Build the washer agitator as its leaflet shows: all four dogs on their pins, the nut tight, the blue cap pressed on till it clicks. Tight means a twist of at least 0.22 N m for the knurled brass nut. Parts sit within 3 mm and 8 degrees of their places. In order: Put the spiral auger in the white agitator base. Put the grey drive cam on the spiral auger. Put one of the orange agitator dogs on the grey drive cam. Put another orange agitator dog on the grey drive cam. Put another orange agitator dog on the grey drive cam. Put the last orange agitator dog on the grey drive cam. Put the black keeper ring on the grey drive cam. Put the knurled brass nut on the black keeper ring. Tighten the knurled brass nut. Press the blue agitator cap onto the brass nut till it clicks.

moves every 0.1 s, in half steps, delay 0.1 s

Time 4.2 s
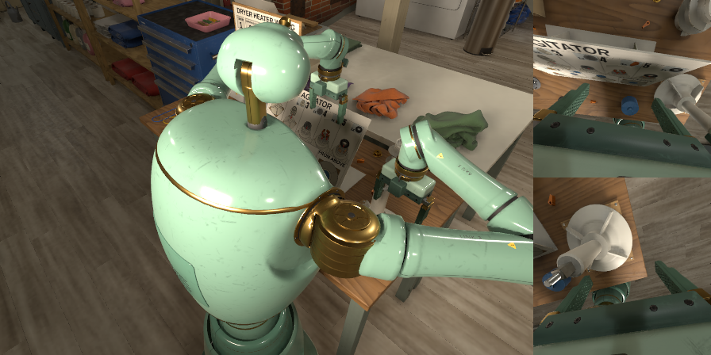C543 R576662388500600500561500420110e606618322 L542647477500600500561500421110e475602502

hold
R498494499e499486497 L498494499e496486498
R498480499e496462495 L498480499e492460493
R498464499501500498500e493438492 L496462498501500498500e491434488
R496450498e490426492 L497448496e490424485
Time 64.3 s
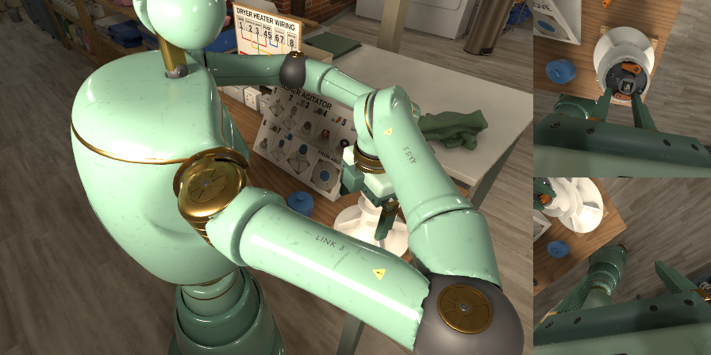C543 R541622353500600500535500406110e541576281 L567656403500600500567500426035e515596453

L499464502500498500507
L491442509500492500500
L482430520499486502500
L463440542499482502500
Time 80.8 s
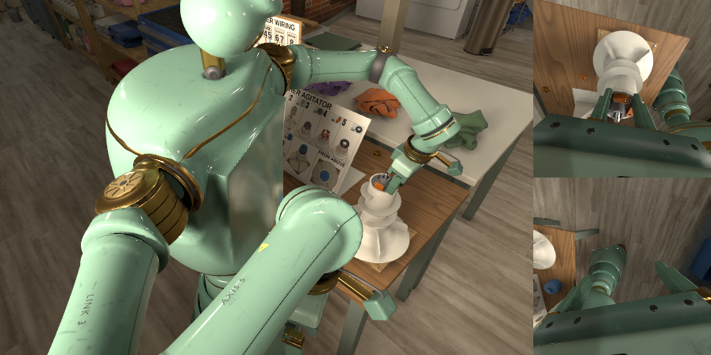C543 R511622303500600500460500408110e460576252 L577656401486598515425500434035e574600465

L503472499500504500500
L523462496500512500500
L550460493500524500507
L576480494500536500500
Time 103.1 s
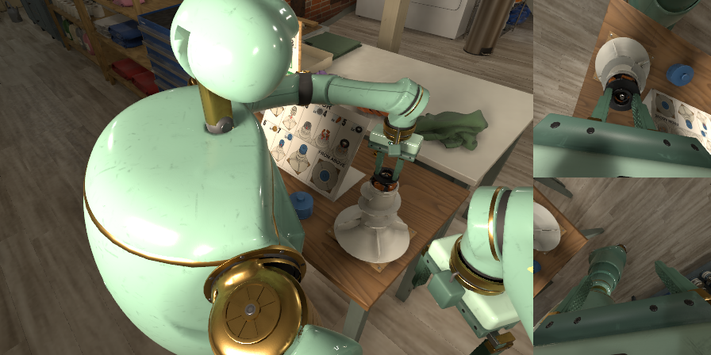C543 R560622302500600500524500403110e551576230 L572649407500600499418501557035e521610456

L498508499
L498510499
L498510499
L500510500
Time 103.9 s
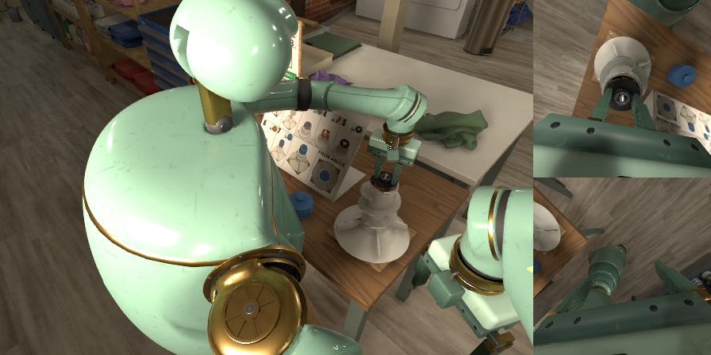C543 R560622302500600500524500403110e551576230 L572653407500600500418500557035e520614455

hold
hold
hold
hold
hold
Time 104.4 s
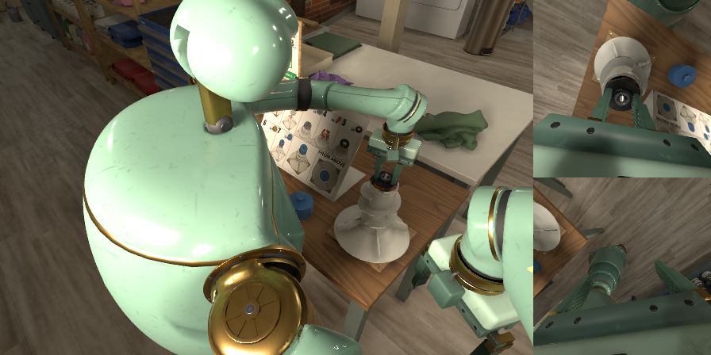C543 R560622302500600500524500403110e551576230 L572653407500600500418501557035e520614455

L499500502500500500514
hold
hold
hold
hold
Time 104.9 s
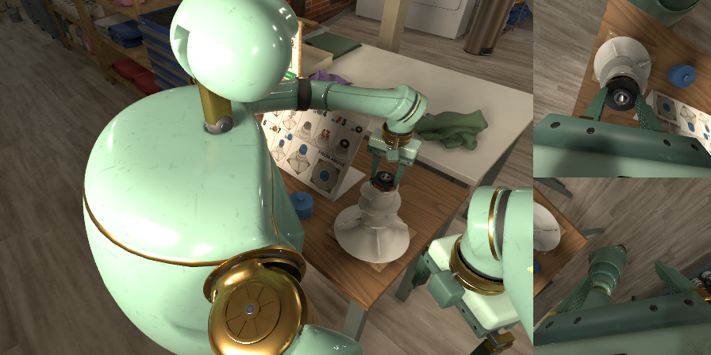C543 R560622302500600500524500403110e551576230 L572653407500600500418500557049e520614455

hold
L498488499
L497468501500498500500
L491448513500492500497
L478436536500482500500
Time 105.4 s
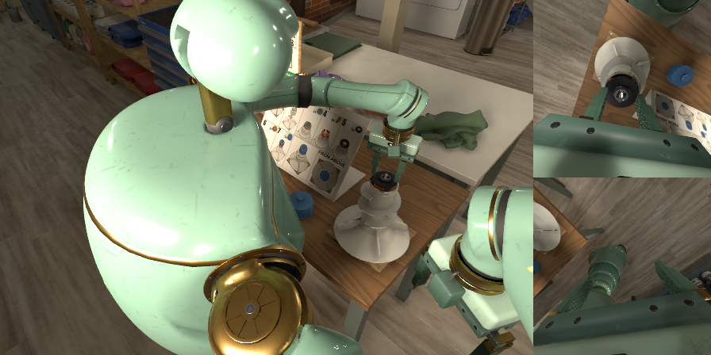C543 R560622302500600500524500403110e551576230 L572649407500600500417501556049e520611456

L462444561499474502500
L449466581499472502500
L441492591499470502500
L439512594499470502500e406504555
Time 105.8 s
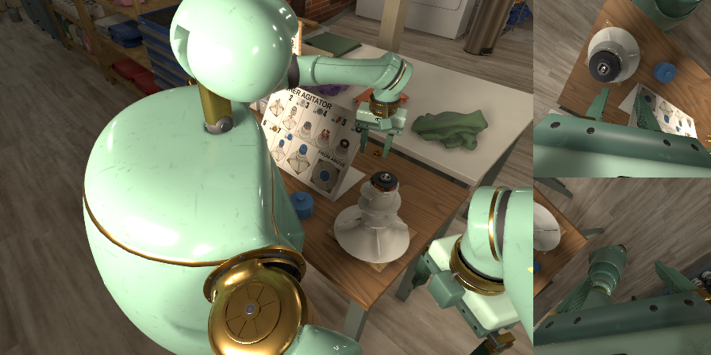C543 R560622302500600500524500403110e551576230 L563639421501600500409501540046e513602466

L438530592499470502500
L439544590502470501500
L442552585502470501500
L443556583499470502500
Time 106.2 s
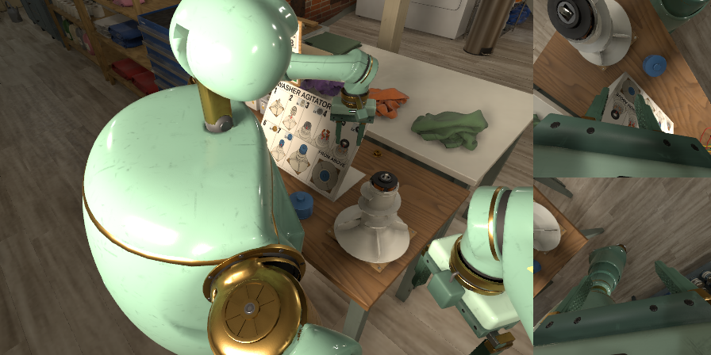C543 R560622302500600500524500403110e551576230 L551646439500600500402501520046e492603476

L447554580499470502500
L450550575502472501500
L458542564502478501500
L467530548500482500500
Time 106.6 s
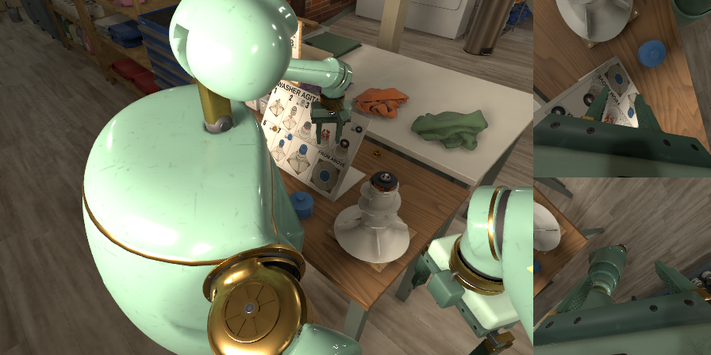C543 R560622302500600500524500403110e551576230 L540657456500600499400500499046e474602480

L479518530500488500500
hold
hold
hold
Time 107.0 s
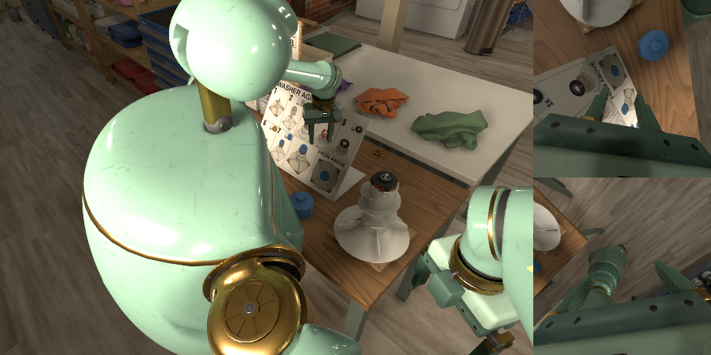C543 R560622302500600500524500403110e551576230 L536661461500600499400500492046e467599481

L500500500
hold
B498502496
B495505490
B492510482
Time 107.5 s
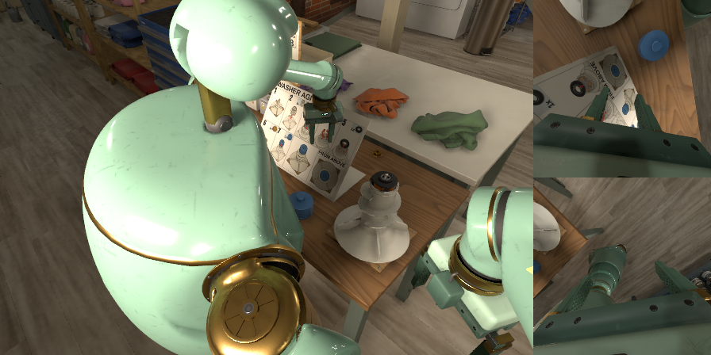C543 R559623301500600500524500403110e550576230 L537661461500600499400499493046e467600481

B489514475
B486518468
B484521461
B481525454
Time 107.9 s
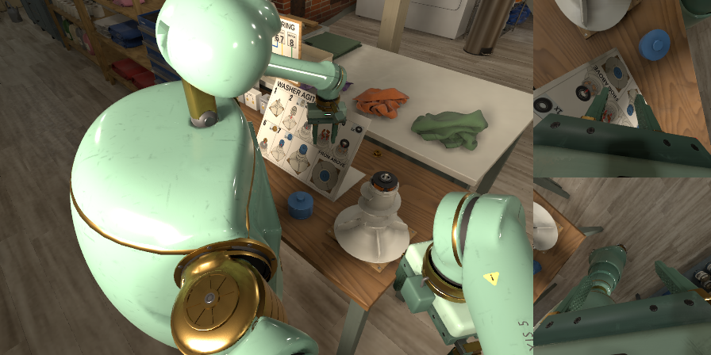C543 R549623299500600500516500401110e537576229 L540661460499600499400499501046e471600485

B478528448
B476532443
B474534438
B472537434
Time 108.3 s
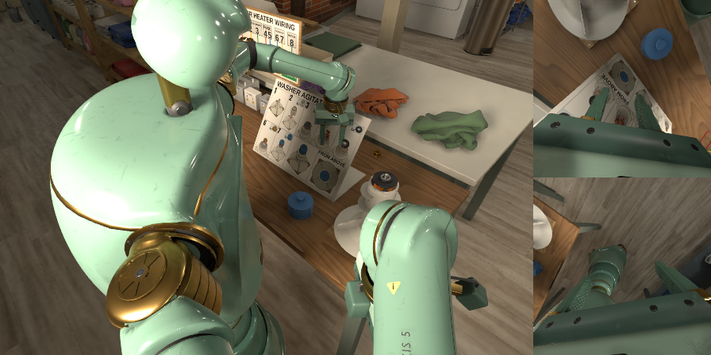C543 R530622297500600500500500400110e509576230 L545661458499600500401500516046e481600492

B471539431
B471540428
B470541427
B469542425
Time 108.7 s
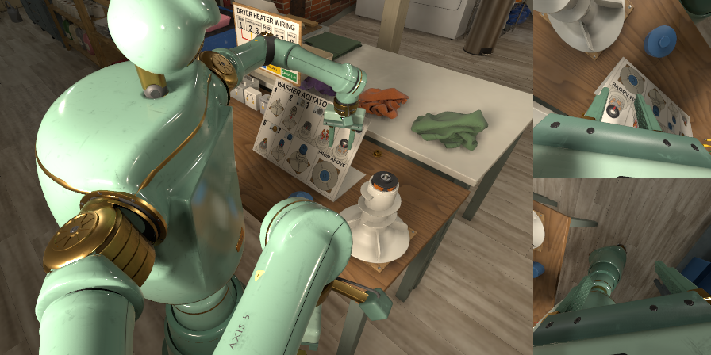C543 R505622299500600500480500402110e471576237 L552661453499600500407500536046e496600500

B469542425
B470541426
B470540428
B471539430
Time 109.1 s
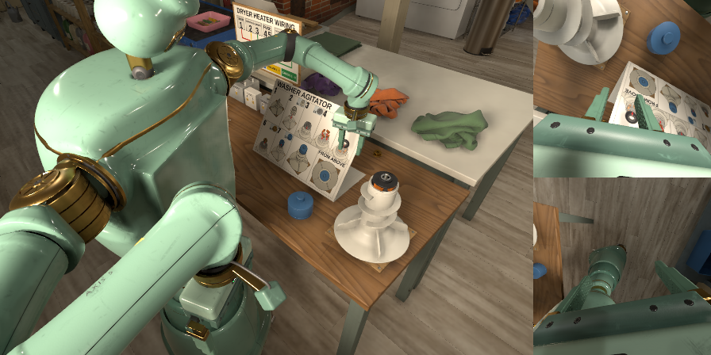C543 R479622307500600500459500409110e432576254 L558661447499600500417500555046e514600505

B472538433
B474535437
B475533441
B477530446
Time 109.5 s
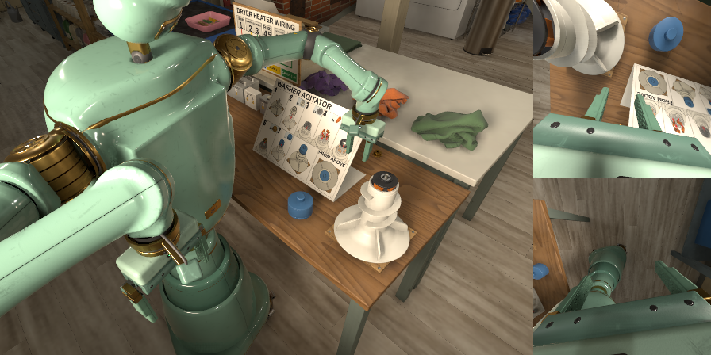C543 R458622319500600500443500418110e401576276 L562661441499600500429500570046e530600506

B480527452
B482523458
B485519465
B488515472
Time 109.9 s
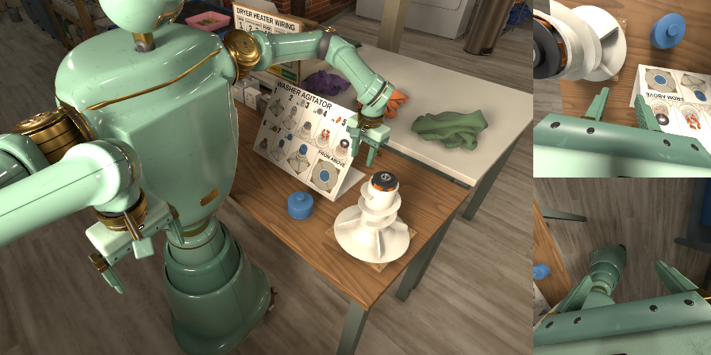C543 R444622329500600500432500426110e381576295 L565661436499600500439500579046e542600505

B491511479
B494507487
hold
hold
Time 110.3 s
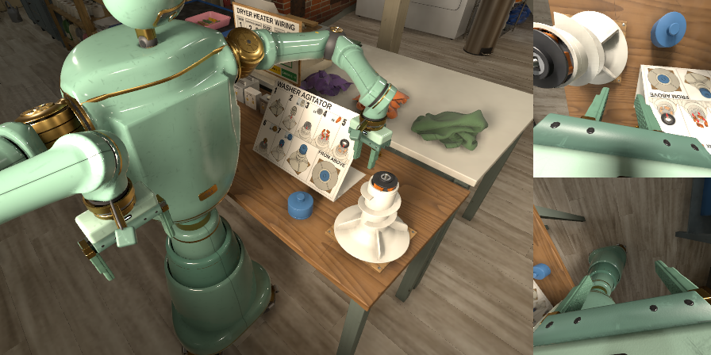C543 R439622334500600500428500430110e373576305 L565661434499600500443500582046e547600504

hold
hold
hold
L514500512500496500500
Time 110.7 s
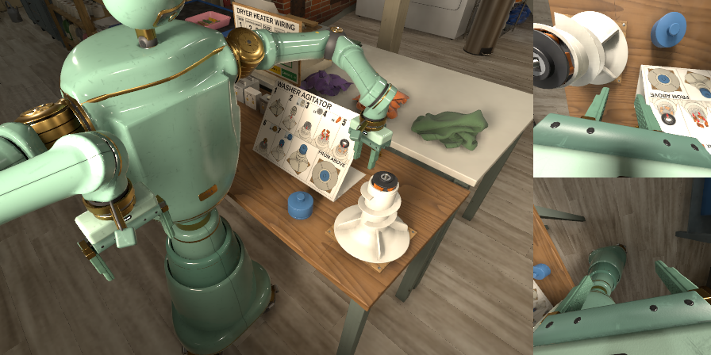C543 R439622334500600500428500430110e373576305 L565661434499600500443500582046e547600504

L530500524500490500500
L550498539500482500500
L562496553500478500500
L577494567500472500500
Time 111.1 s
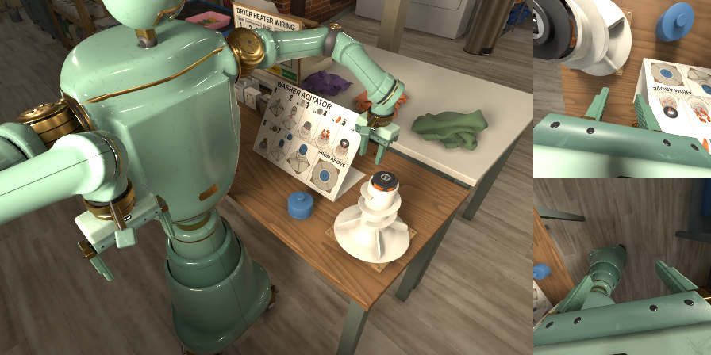C543 R440622334500600500428500430110e373576305 L573661440499600500436499577046e546598506

L587494578500468500500
L589500588500466500500
L582508595501466498500
L571522603499466497500
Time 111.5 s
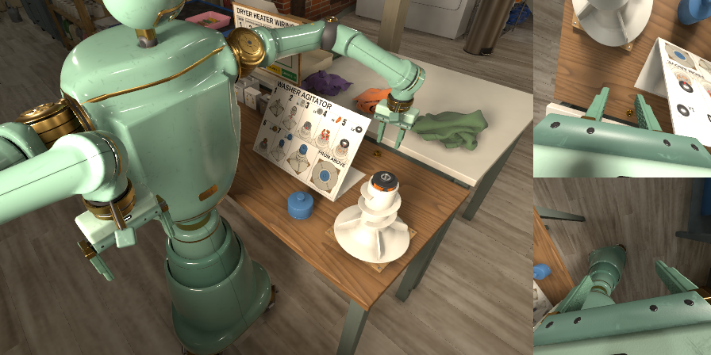C543 R440622334500600500428500430110e373576305 L590661457498600500420499560046e544594510

L557536604499466497500
L541556604501466498500
L527572601501466498500
L514584595501466498500
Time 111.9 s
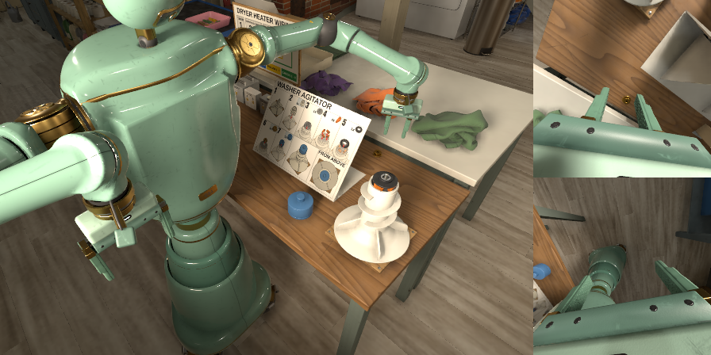C543 R439622334500600500428500430110e373576305 L601670478499600499408499539046e542592513

L505590587501466498500
L497598580500466500500
L492598573500466500500
L490590560503470499500
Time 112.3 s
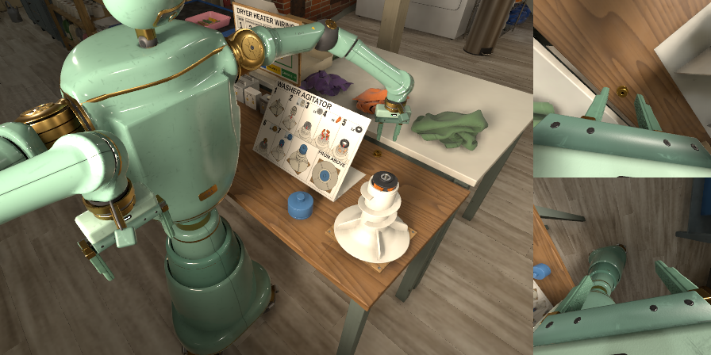C543 R439622334500600500428500430110e373576305 L602689496499600499401499515046e542596513

L489578544503476499500
L491564525501486498500
L495548509
L498524499
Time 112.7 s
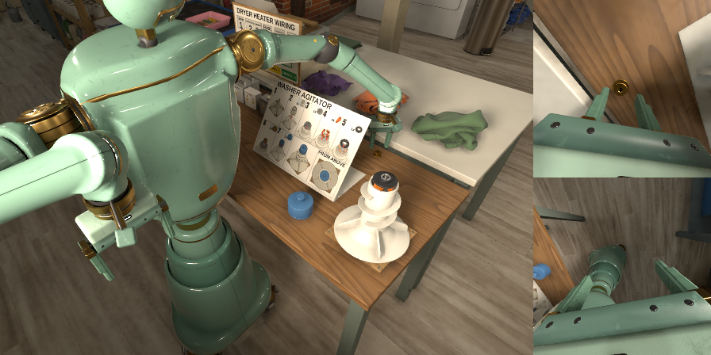C543 R440622334500600500428500430110e373576305 L600704505500600500400500501046e542605510

L499508497
hold
hold
L503512499
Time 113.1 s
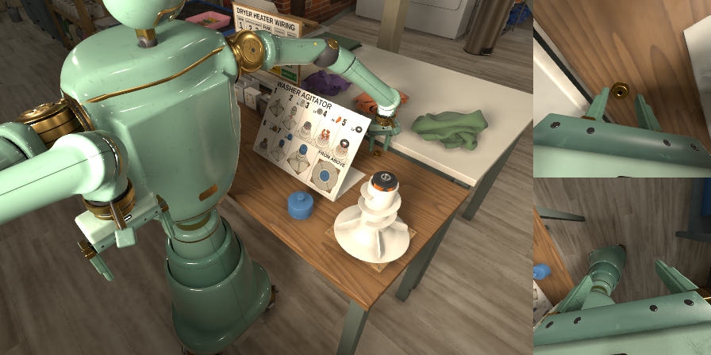C543 R440622334500600500428500430110e373576305 L600706504500600500400500501046e542608508

L508524498
L506530497
L503528499
L500516500500500500500
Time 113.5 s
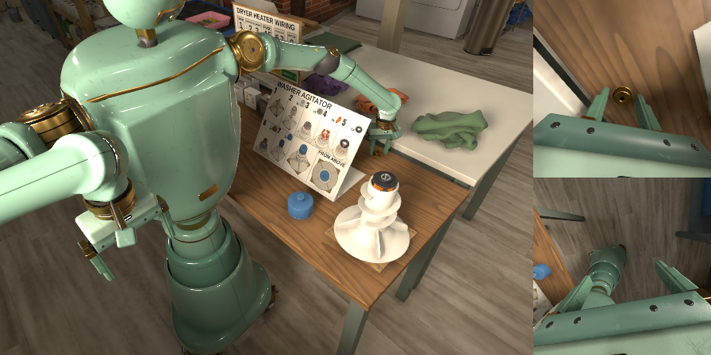C543 R440622334500600500428500430110e373576305 L601711504500600500400500501046e543613505

hold
hold
L500500500
L500500500500500500460
L500500500500500500460
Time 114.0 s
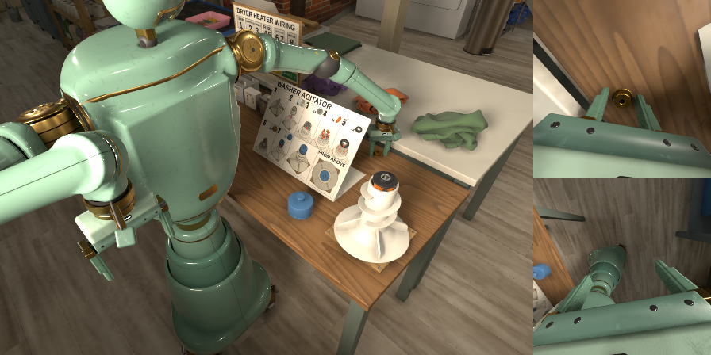C543 R439622334500600500428500430110e373576305 L601712504500600500400500501046e543615503

L500500500500500500460
hold
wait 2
L500500500500500500514
L500500500500500500511
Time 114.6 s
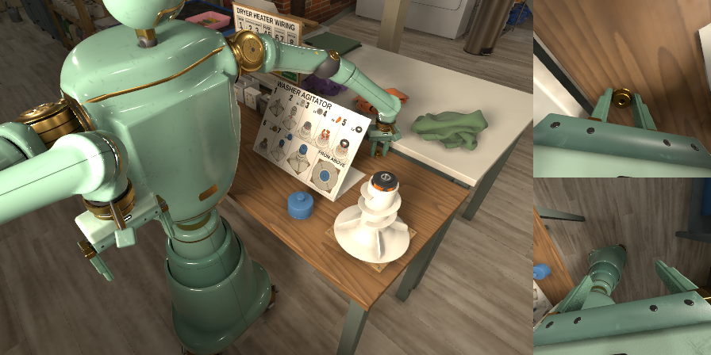C543 R439622334500600500428500430110e373576305 L602712504500600500400500501035e543615503

hold
hold
L499492502
L499478502
L499468502
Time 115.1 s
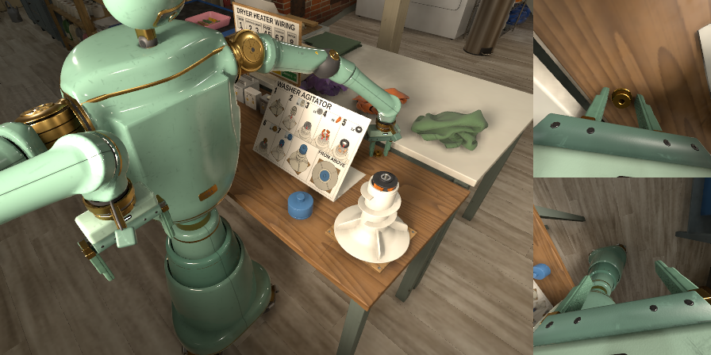C543 R440622334500600500428500430110e373576305 L602712504500600500400500501046e543614504

L498468499
L498476499
hold
hold
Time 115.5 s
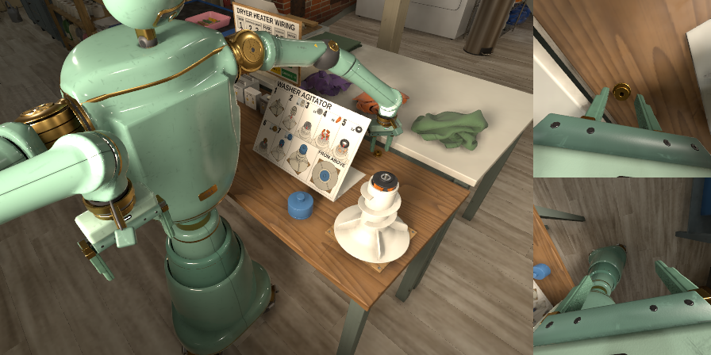C543 R439622334500600500428500430110e373576305 L602706504500600500400500501046e543609507

hold
L502514501
L504528500
L504534497
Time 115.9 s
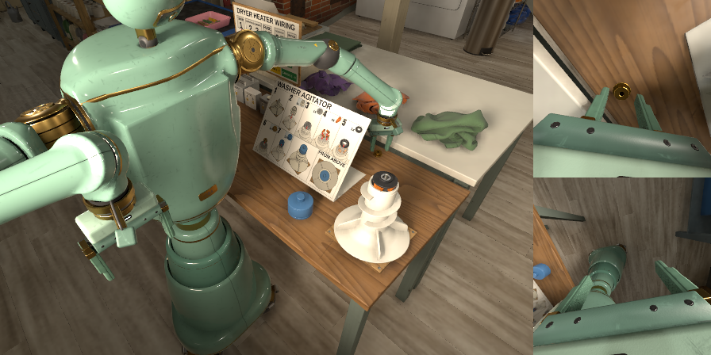C543 R439622334500600500428500430110e373576305 L602706504500600500400500501046e543610507

L503530499
L500518500
hold
hold
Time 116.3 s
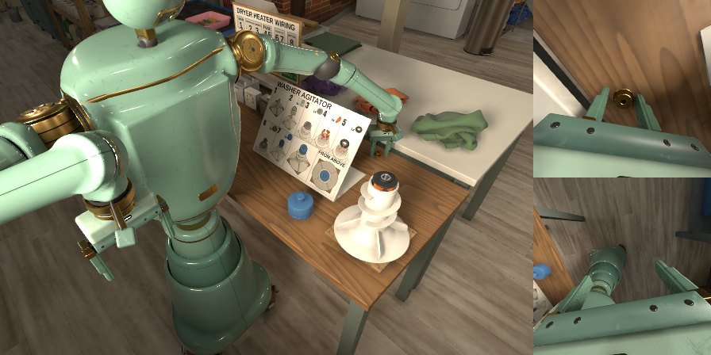C543 R439622334500600500428500430110e373576305 L602712504500600500400500501046e543616502

hold
hold
L500504500500500500460
L500504500500500500460
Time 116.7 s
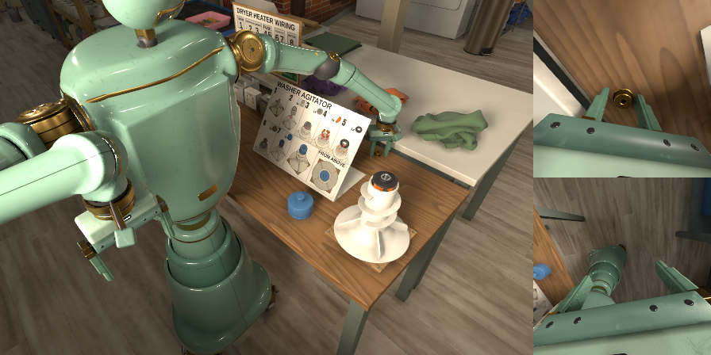C543 R439623334500600500428500430110e373576305 L602712504500600500400500501046e543616503

L501502503
hold
hold
L498500499500500500514
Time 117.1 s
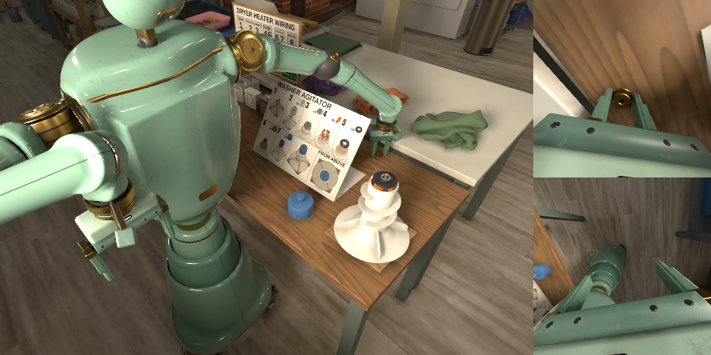C543 R440622334500600500428500430110e373576305 L602712504500600500400500501035e543616503

hold
L500500500500500500487
hold
hold
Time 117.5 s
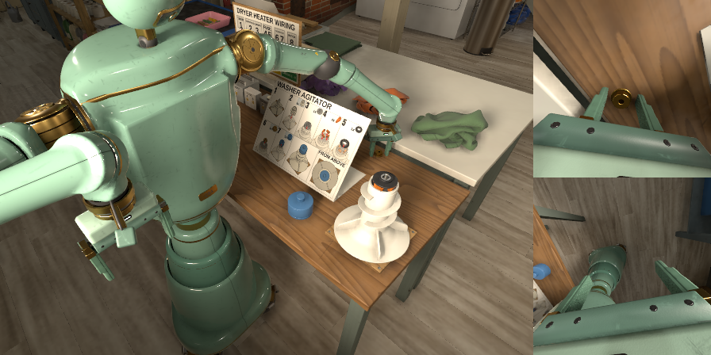C543 R440622334500600500428500430110e373576305 L602712504500600500400500501038e543616503

hold
L500498500
hold
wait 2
L500500500500500500510
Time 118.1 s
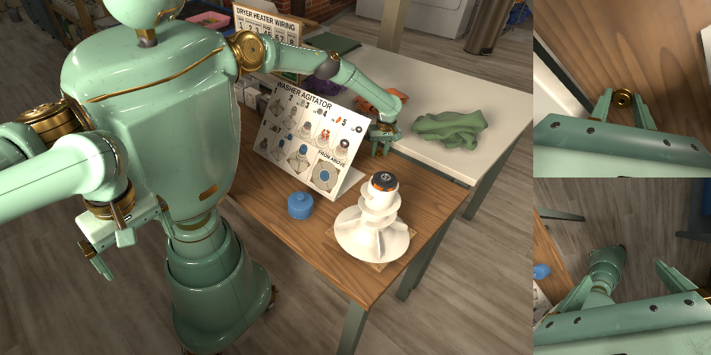C543 R440622334500600500428500430110e373576305 L602712504500600500400500501036e543615503

hold
hold
hold
L500498500
L499486502
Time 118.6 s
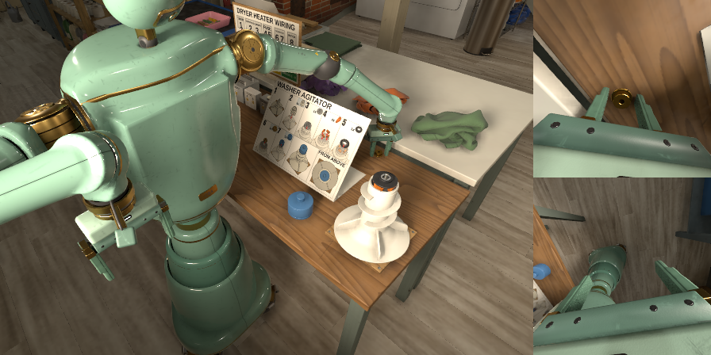C543 R440622334500600500428500430110e373576305 L602712504500600500400500501046e543616503

L499474502
L497468501
L498472499
L499482502
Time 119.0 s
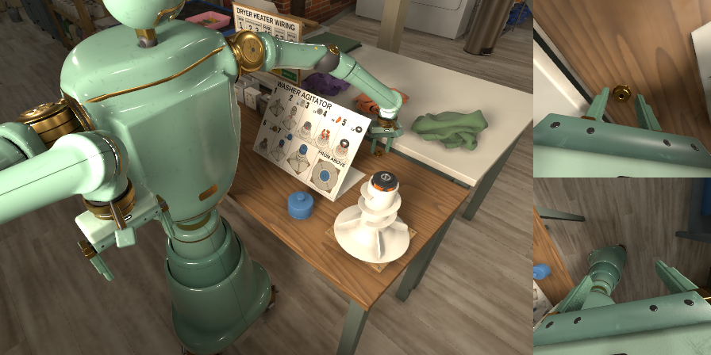C543 R439622334500600500428500430110e373576305 L602707504500600500400500501046e543611506

hold
hold
hold
L501512498
L503526499
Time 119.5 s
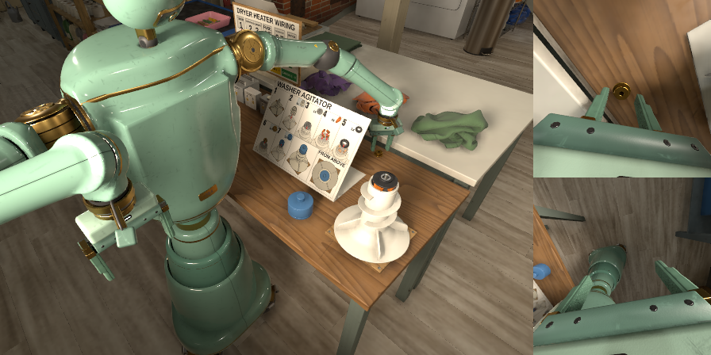C543 R440622334500600500428500430110e373576305 L602706504500600500400500501046e543610507

L503532499
L503528499
L500516500
L500506500
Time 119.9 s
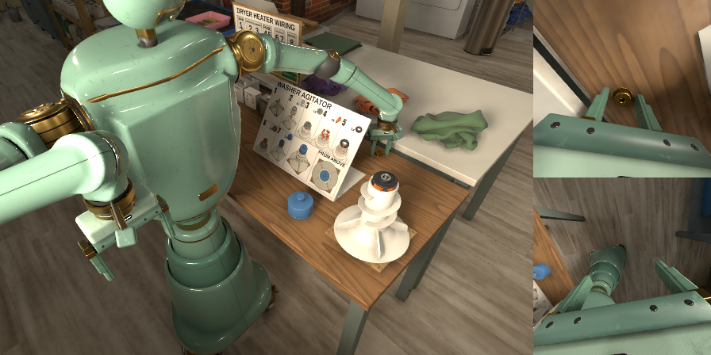C543 R440622334500600500428500430110e373576305 L603711504499600500400499501046e543616502

hold
hold
L500500500500500500460
L500500500500500500460
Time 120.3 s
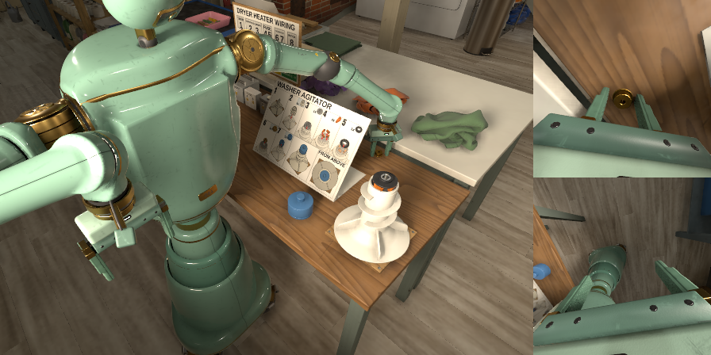C543 R439622334500600500428500430110e373576305 L603712504500600500400500501046e543616502

L500500500500500500465
hold
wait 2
L500500500498500499515
L500500500498500499511
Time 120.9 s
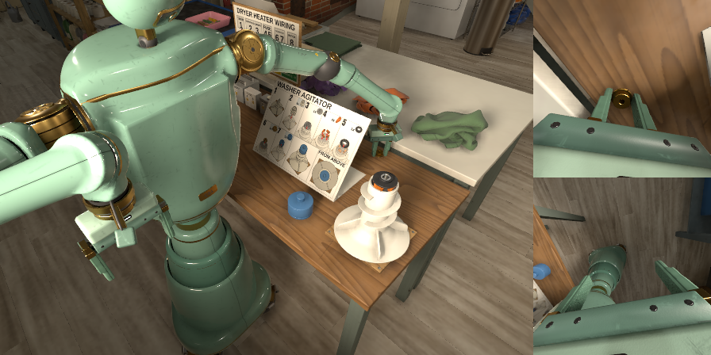C543 R439622334500600500428500430110e373576305 L603712504500600500400500501035e543616502

hold
hold
L499494502
L499480502
